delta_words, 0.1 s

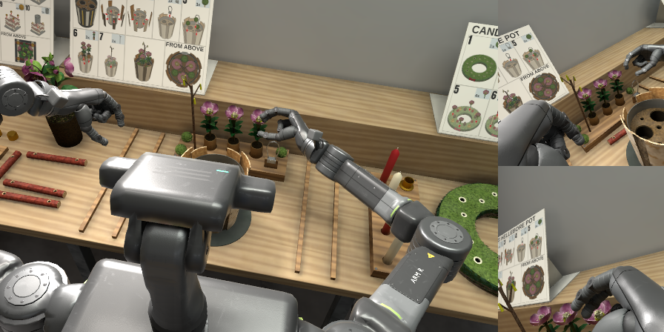R 84 720 826, -89 35 29, 18 -32 93, 33, tips 15 22 125, 24 70 126, 6 70 125, -10 40 66, -21 39 59. L -261 618 669, 39 92 -2, -45 16 -88, 26, tips 15 -18 124, 15 -75 125, 7 -44 74, -10 -40 66, -22 -39 59. Base. Camera 1796, 4 73 68, 100 -6 0

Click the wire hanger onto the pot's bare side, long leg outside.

R right 21 down 14 away 15 cw 7 tipright 12 close 5t500504500i500498500m500498500r500500499l501500500 L right 0 open 1t500500500i501501500m500500500r500500500l500500500 B500500500
